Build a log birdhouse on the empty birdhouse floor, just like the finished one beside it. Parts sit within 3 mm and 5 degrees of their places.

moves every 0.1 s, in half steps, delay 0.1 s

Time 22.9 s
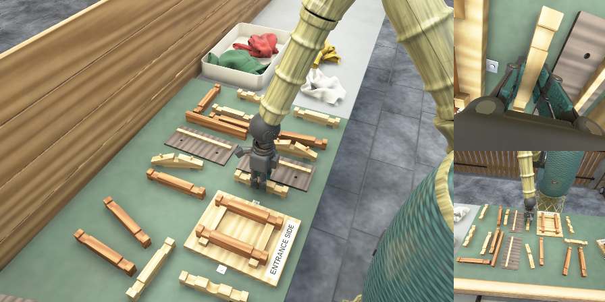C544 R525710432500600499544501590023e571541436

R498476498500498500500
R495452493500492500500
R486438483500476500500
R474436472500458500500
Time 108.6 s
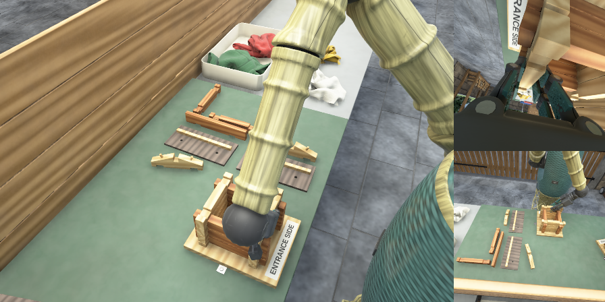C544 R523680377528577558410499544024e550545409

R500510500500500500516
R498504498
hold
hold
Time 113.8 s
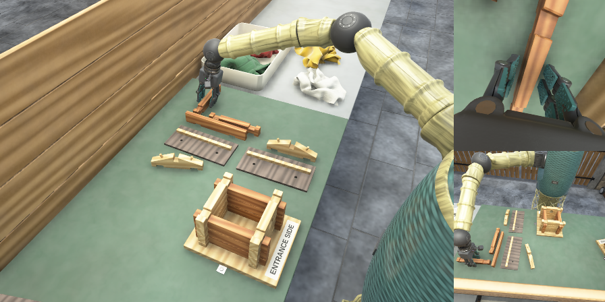C544 R479709546482598508412481543046e591614492

R500500498500500500460
R498500498500500500460
R498498498500500500460
R500498500500500500473
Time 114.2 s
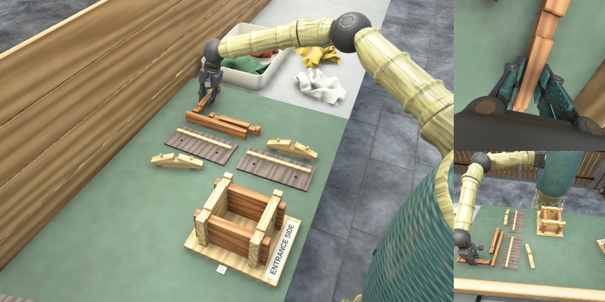C544 R479709546482598508412480543023e591614492

hold
hold
R500484498
R500460498
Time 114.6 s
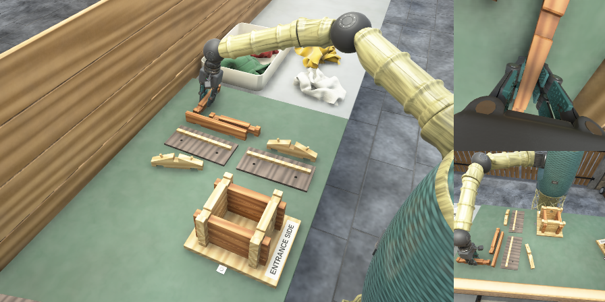C544 R479709547482598508412481543023e591614492

R501432494
R501412486e520454498
R505404472e528448499
R510404459500502500500
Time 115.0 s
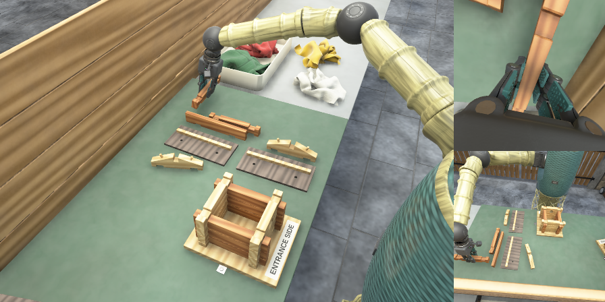C544 R479694545482598508412480543023e594606492

R516420437498508498500
R520442417498516498500
R523466404498524496500e533442491
R525480398496530496500e525448488
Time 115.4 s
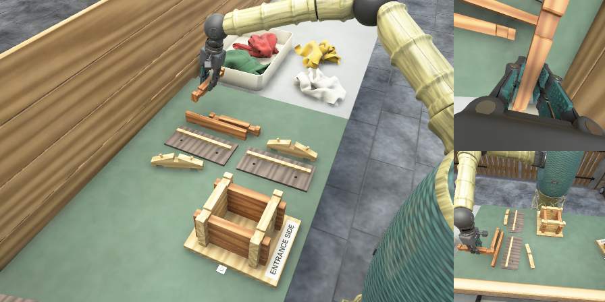C544 R482679530483598510416481550023e602592491

R525488396496534496500e517450486
R526490394496536496500
R526488394496534496500
R526488394494534495500
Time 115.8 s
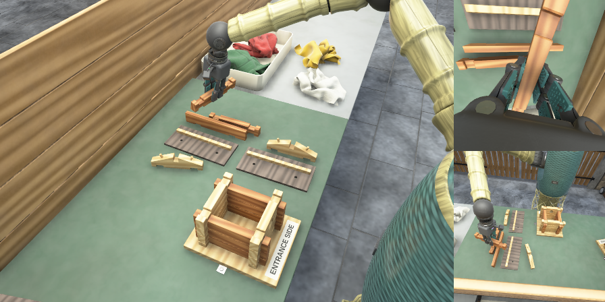C544 R488677508488599512431483570023e607581488

R526490394494534495500e500456478
R526492394494536495500e498460478
R523490396494536495500e494458473
R523488396496534496500e493456471
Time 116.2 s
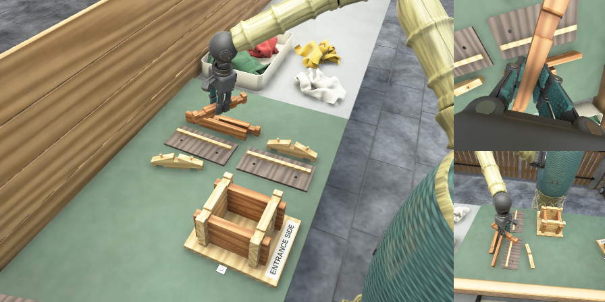C544 R493674486493599511451487586023e608570483

R526488394496534498500e491456469
R526490392494536497500e491458469
R526490394494536497500e489460469
R524490394494534497500e485458465
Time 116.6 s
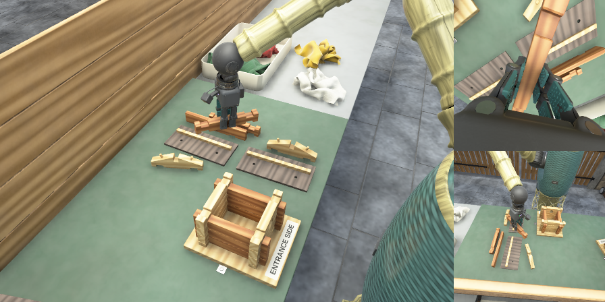C544 R499672463497600509474490596023e606560476

R524490394494534497500e485458463
R526488394494536499500e485460461
R526490394494536499500e485460461
R526490394494536499500e482458456
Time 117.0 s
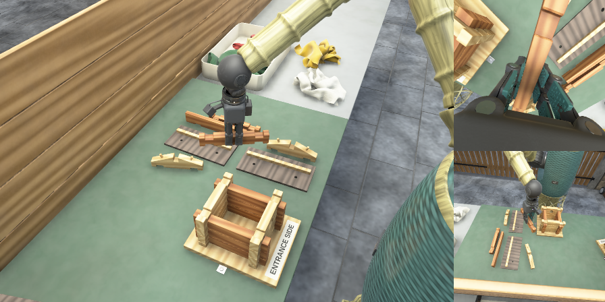C544 R504670441499600506500494600023e604551468

R524490394494534499500e480458452
R524488394494534499500e480460450
R523490396496534500500e481462448
R523494402496532500500
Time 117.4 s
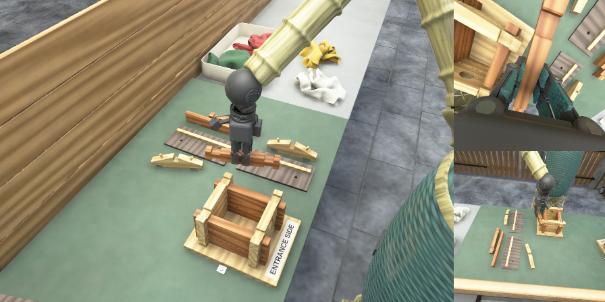C544 R509668418500600503525497597023e600541457

R518500417494528501500
R514506437496522502500
R510508461496516500500
R504506482
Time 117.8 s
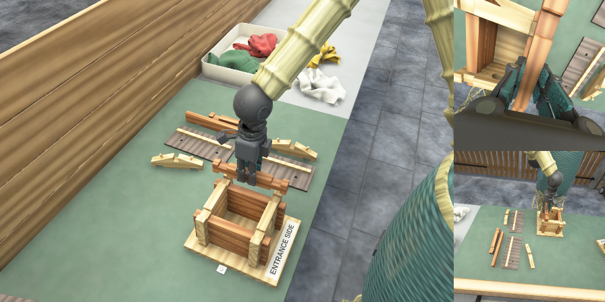C544 R513668402500600501542499591023e596534446

hold
hold
hold
R498516498502500502500
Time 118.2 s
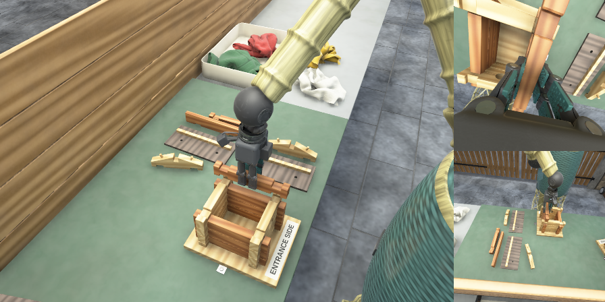C544 R513669401500600500544500590023e595534445

R498534498e476508496
R500538500
R500530500
R500520500
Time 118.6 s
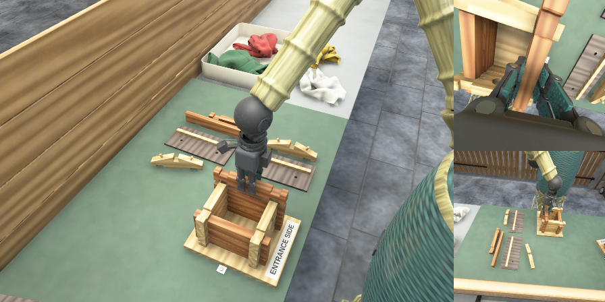C544 R513675401499600500544500590023e591535445

R500516498
R500512500
R500508500500500500516
hold
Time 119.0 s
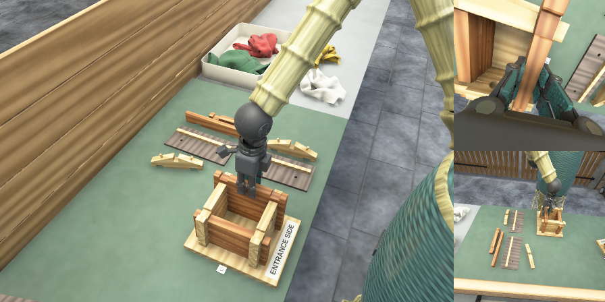C544 R513678401499600500544500590023e588536444

hold
hold
R500494500
R500466502
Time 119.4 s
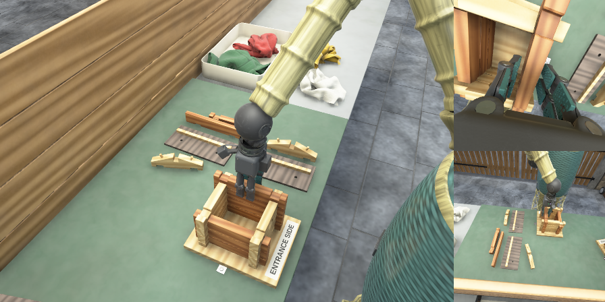C544 R513679401499600500544500590039e588536444

R499440508e545486514
R498440540e557498535
R495460578500500500495e556512549
R493488604e547526554
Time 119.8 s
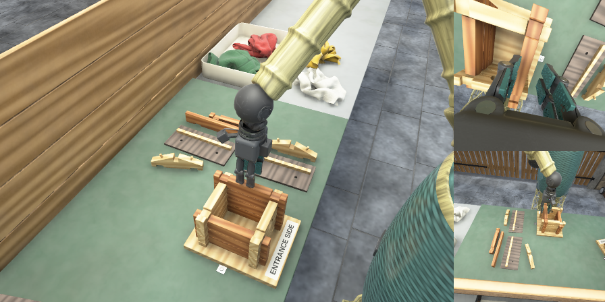C544 R513668407499600501544500590039e596534447

R490508608e535534553
R492520608e526538551
R492524606e520536546
R492528606e516538544
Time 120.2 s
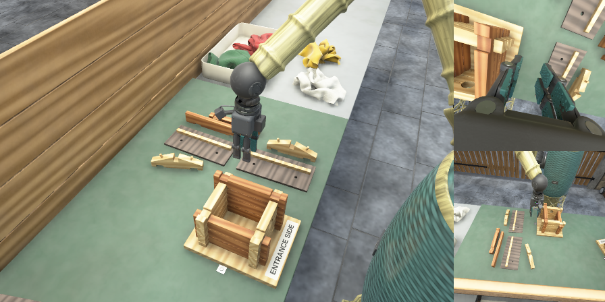C544 R511669430499600500544501590034e605541459

R492530606e514540541
R490532606
R490534606
R493534604e507544537
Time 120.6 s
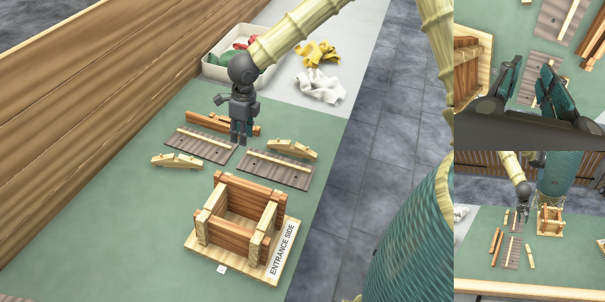C544 R510676453499600500544501590034e608550469

R492534606500500498500e507548539
R492534606e503546534
R491536604e499544530
R491536602e497544528
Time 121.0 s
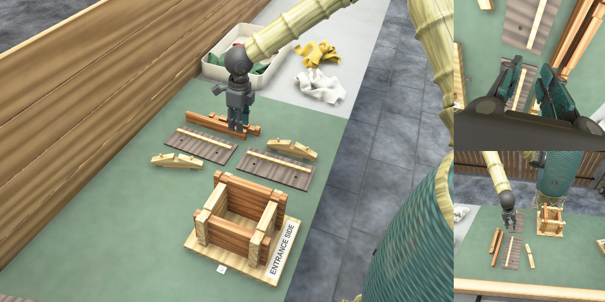C544 R508683477500600499544501590034e610560477

R493536602e495546528
R493538598e494546526
R492538590e492546523
R494532570
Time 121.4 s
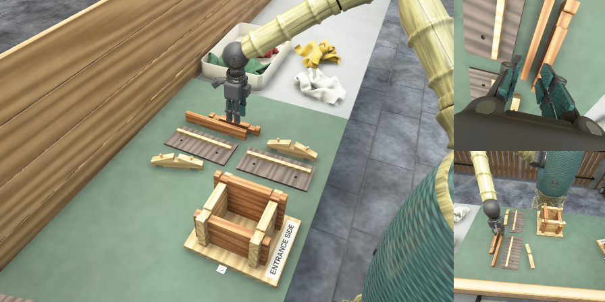C544 R507691498500600499544501590034e609571483

R496526548
R496514524
R497504508
hold
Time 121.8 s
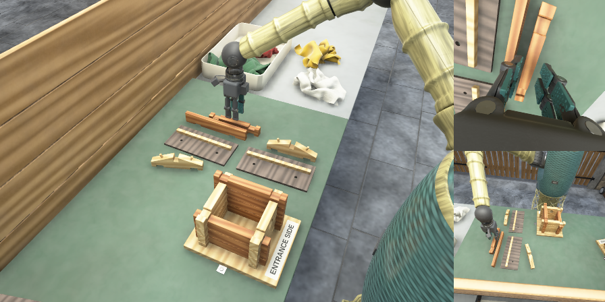C544 R506696507500600500544500590034e607577486

hold
R498520498
R498542500502500502500
R498556500
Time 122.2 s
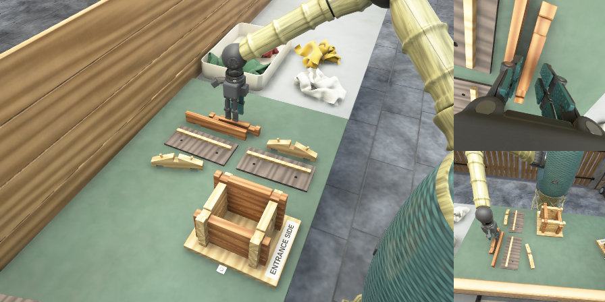C544 R506699507500600500544500590034e607578486

R500552500e487528509
R500538500
R500522500
R500508498
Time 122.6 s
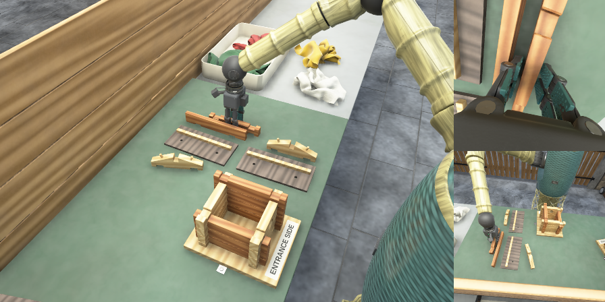C544 R506709508499600500544500590034e604583488

R500502498
hold
R500500500500500500466
hold
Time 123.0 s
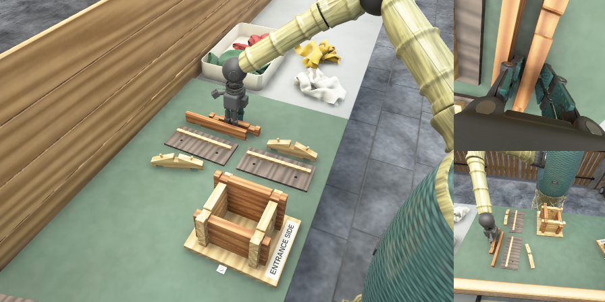C544 R506710508499600501544500590034e603583488

hold
hold
R500494498
R500472498
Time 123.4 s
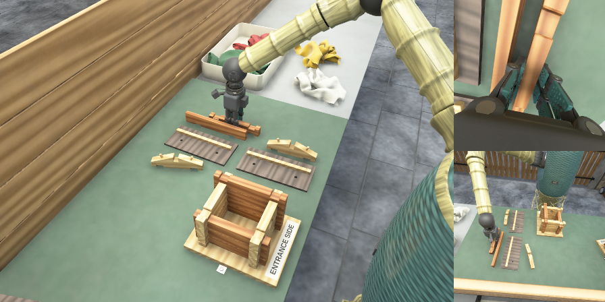C544 R506710508499600501544500590023e603583488

R498446496
R499422486e523462490
R499410472e527456486
R498408456e524448480
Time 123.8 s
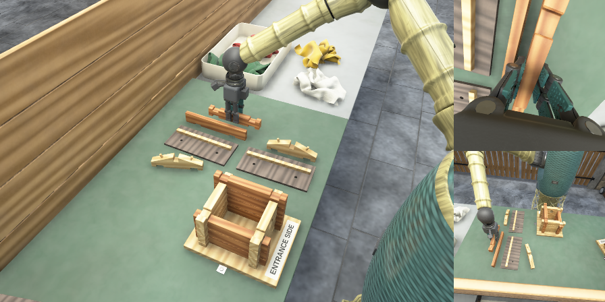C544 R506697506499600501545500590023e606578486

R495414439e516444473
R495422425e510448473
R496432415e509450471
R498444409e503452470
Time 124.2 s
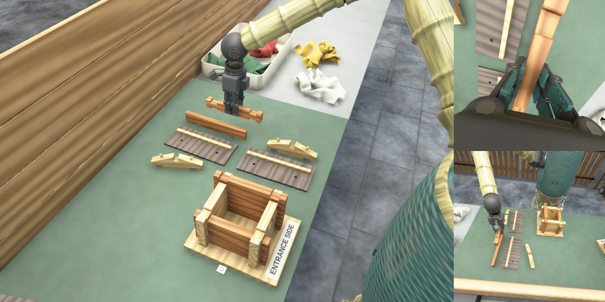C544 R505680492499600501544500590023e611566481

R497452405e499456470
R495460401e493458469
R495466399e489462467
R495470397e485462467
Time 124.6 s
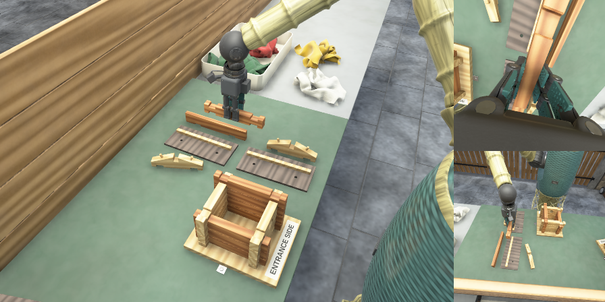C544 R504670471499600501544500590023e611556474

R495474395e481464464
R493476395e479466464
R495482395e475470464
R495484395e473470461
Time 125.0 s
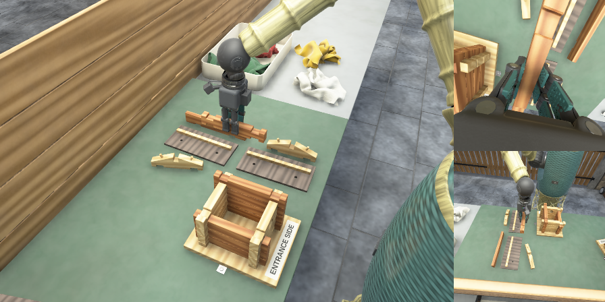C544 R503665449499600501544499590023e607548466

R496486393e470470457
R496486393e468472457
R495488395e466472455
R495490395e464474453
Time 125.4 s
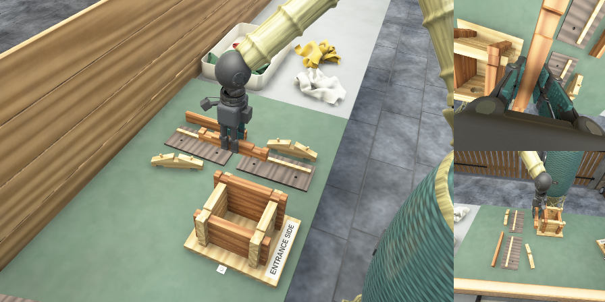C544 R502662426499600501544499590023e601541457

R494492393e462478450
R494494393e461480448
R496496393e459480446
R495500395e457482446
